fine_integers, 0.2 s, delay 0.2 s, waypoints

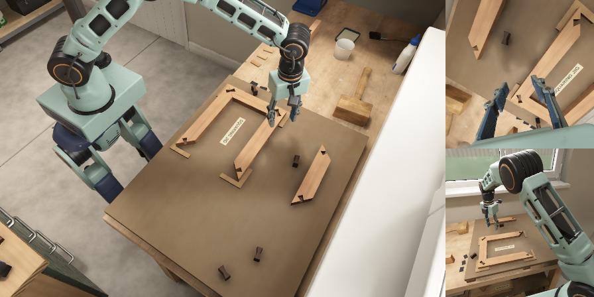R 576 275 136, 4 4 -100, -66 -75 -6, 60. Base. Camera 754 -329 864, -31 46 -83, 83 55 0
57597,27467,13557,-28895,10860,-335,5956,0,0,0

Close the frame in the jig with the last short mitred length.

67226,22387,13482,-25511,16933,-971,5956,-5,-19,-1
